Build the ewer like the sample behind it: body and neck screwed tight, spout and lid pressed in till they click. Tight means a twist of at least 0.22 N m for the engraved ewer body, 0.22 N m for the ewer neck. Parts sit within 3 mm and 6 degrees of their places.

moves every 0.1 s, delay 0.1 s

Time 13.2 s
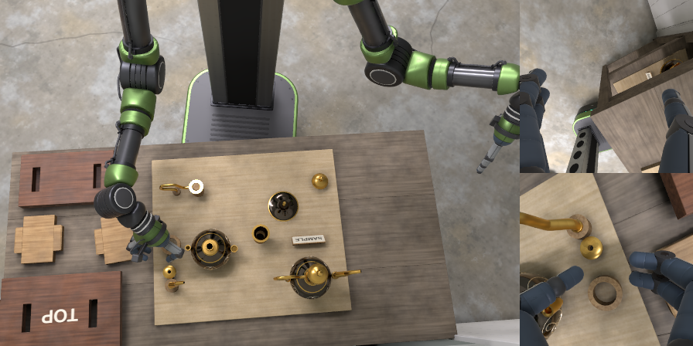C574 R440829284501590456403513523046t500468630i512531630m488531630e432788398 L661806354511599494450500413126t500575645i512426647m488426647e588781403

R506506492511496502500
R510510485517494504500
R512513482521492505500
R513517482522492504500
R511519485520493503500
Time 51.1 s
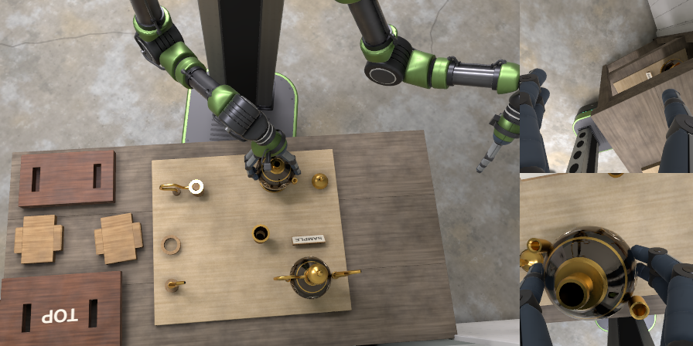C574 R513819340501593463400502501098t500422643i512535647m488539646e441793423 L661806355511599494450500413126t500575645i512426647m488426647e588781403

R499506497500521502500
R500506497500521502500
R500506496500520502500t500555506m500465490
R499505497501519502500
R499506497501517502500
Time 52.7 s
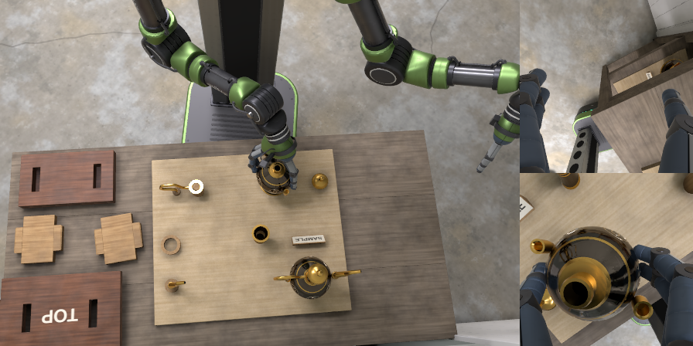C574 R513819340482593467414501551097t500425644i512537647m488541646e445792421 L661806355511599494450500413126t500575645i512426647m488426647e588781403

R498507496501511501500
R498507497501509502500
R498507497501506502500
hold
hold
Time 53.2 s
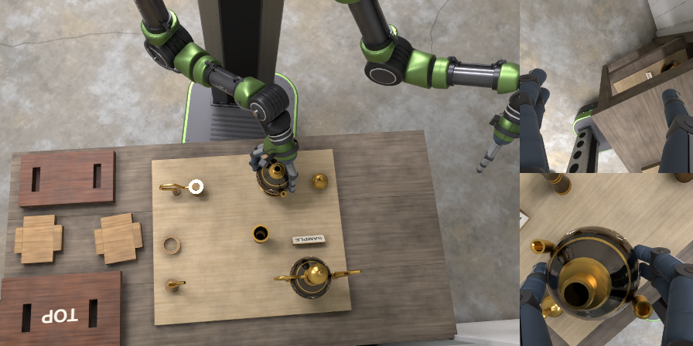C574 R514819340479593469420502560097t500425644i512538647m488542647e447792420 L661806355511599494450500413126t500575645i512426647m488426647e588781403

hold
R497506497t500532507i500477495m500476496
R497504497t500505502i500496500m500496500
Rt500499500i500501500m500501500
Rt500497500i500502500m500502500
Ri500503500m500502500
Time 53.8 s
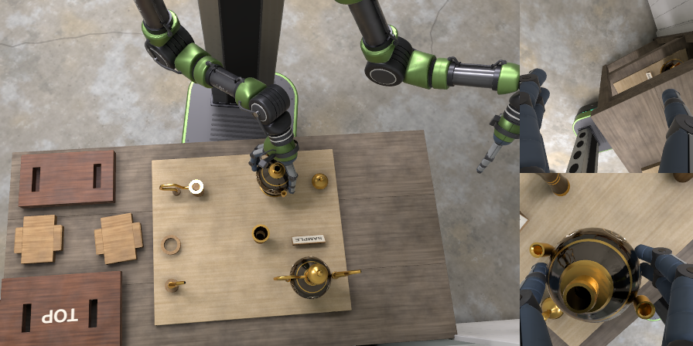C574 R513820339478593470421501561102t500423644i512540647m488544647e447792420 L661806354511599494450500413126t500575645i512426647m488426647e588781403

Rt500500501i500508500m500507500
Rt500503502i500527499m500526499
Rt500504502i500533499m500524500
Rt500505502i500525499m500520499
Rt500504501m500509499
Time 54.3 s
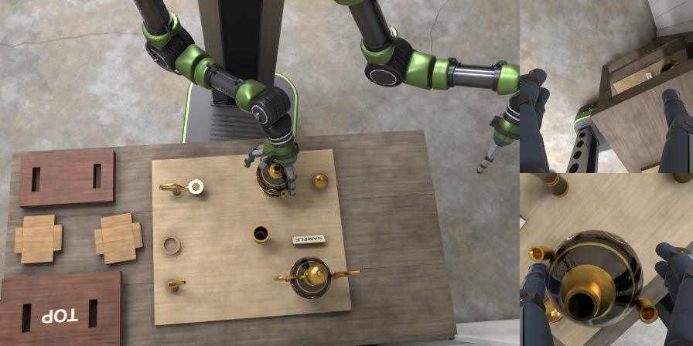C574 R513820339477593470421500561126t500422644i512569647m488568647e448792419 L661806354511599494450500413126t500575645i512426647m488426647e588781403

Rt500504502i500502500m500504500
hold
Rt500504502
Rt500505502
hold
Rt500505502
Rt500505502
Rt500505502
Rt500506502
R501500502
R504500503500499500500
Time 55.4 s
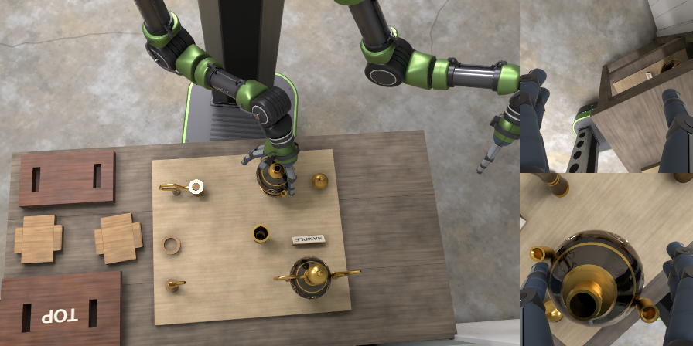C574 R513820339477593470421500561126t500424645i512574646m488574647e448792419 L661806354511599494450500413126t500575645i512426647m488426647e588781403

R508500504500493500500t500505502
R510500504500486500500t500504502
R509500504500477500500t500502502
R506500503500470500500
R502500502500465500500t500497499
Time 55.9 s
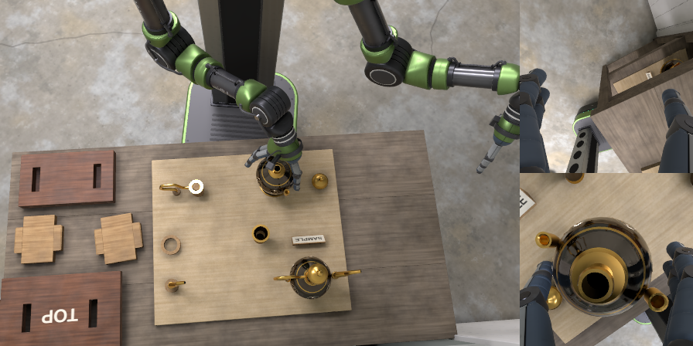C574 R517820340484593466409499541126t500429648i512574646m488574647e447792420 L661806354511599494450500413126t500575645i512426647m488426647e588781403

R499500501500464499500t500496498
R498499501500463499500
R497499501500463499500
R498499501500463500500
R498499501500463500500
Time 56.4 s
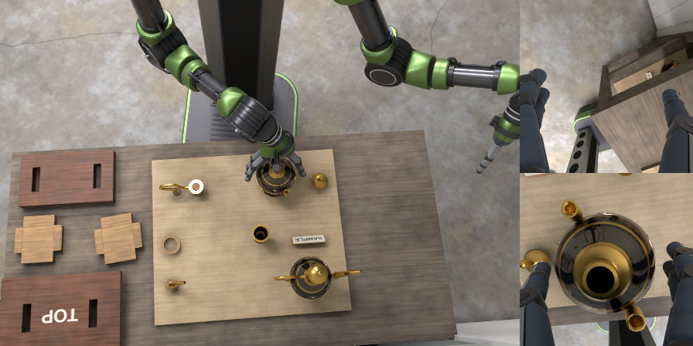C574 R517821340503593463400500492126t500425646i512574646m488574647e443793421 L661806354511599494450500413126t500575645i512426647m488426647e588781403

R498499500500464500500
R497499500500464499500t500503500i500496500m500497500
R497499500500467499500t500509503i500492502m500493502
R498499500500471499500t500502500i500497500m500498500
R499499500500477500500t500510503i500492502m500492502
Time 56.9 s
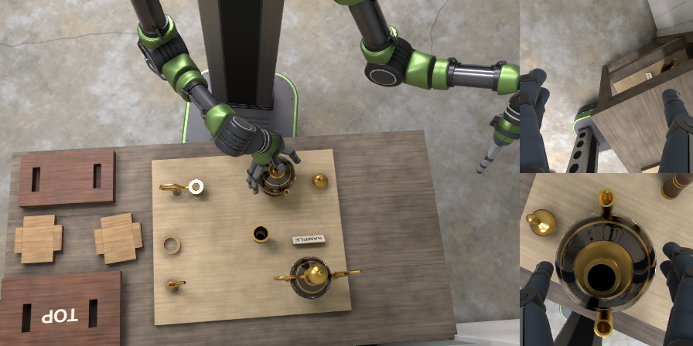C574 R517821340522593469419500442123t500430647i512569647m488570647e444792417 L661806354511599494450500413126t500575645i512426647m488426647e588781403

R499499500500483500500t500523504i500483504m500482504
R499499501500490500500t500501498i500497499m500498499 L499499501
R498500501500495500500t500496497i500501498m500502498
Rt500498499i500501499m500504498
R499499501t500523502i500482502m500483502
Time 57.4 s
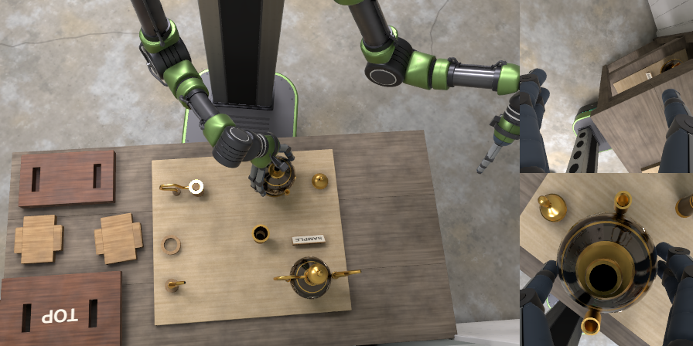C574 R517821340528593474432500427111t500435647i512563647m488564648e446791412 L661806354511599494450500413126t500575645i512426647m488426647e588781403

Rt500544499i500467501m500466501
Rt500493498i500504499m500500499
R499499500t500505500i500494501m500497500
Rt500524500i500479501m500482501
Rt500545496i500464500m500467500
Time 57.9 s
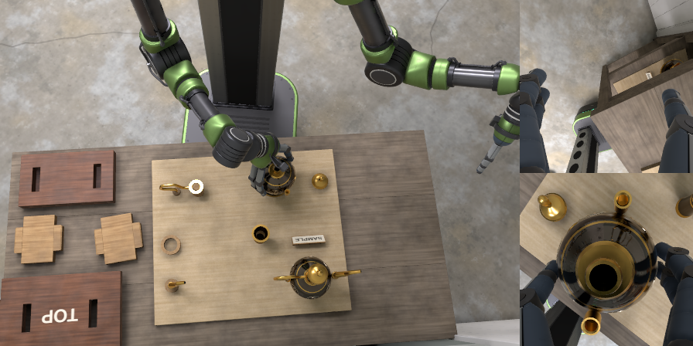C574 R517821340528593475432500427102t500440647i512561648m488558648e446791412 L661806354511599494450500413126t500575645i512426647m488426647e588781403

Rt500545495i500464499m500467499
Rt500545494i500462498m500465498
Ri500461498m500464498
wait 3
R499501501500503500500
R499503501500506500500
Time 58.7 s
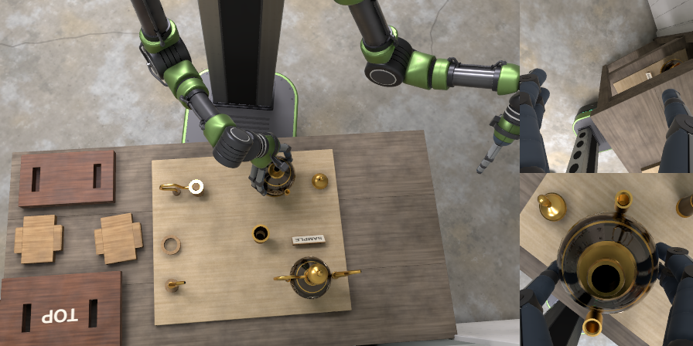C574 R517821340527593474432500427098t500443646i512560648m488557648e446791412 L661806354511599494450500413126t500575645i512426647m488426647e588781403

R499506501501511500500
R499508501501515500500
R499508501501519500500
R499507501501521500500
R498507501501523500500
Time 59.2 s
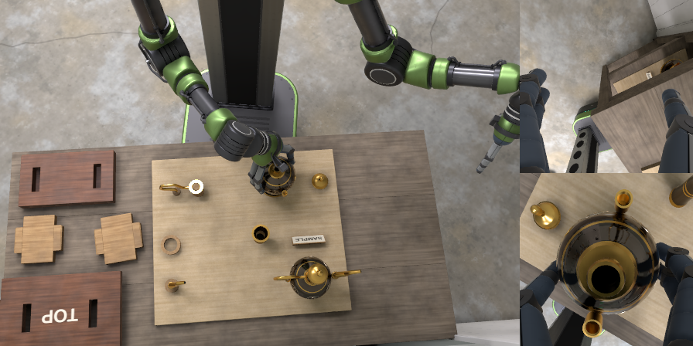C574 R518821340523593470421499439098t500444646i512560647m488558648e445792415 L661806355511599494450500413126t500575645i512426647m488426647e588781403

R498506501501523500500
R498507501501523500500
R498507500501523499500
R498507500500524499500
R498506500500523500500
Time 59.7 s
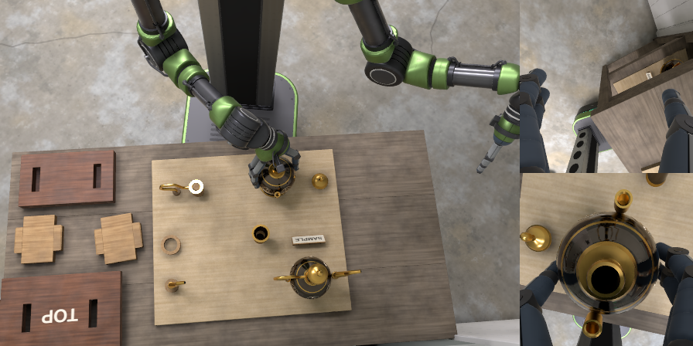C574 R518821340511593464405499468098t500443646i512560647m488557648e443793419 L661806354511599494450500413126t500575645i512426647m488426647e588781403

R498507501501519500500
R498507501501514499500
R497507501501511499500
R497507501501510500500
R499500500500497500500
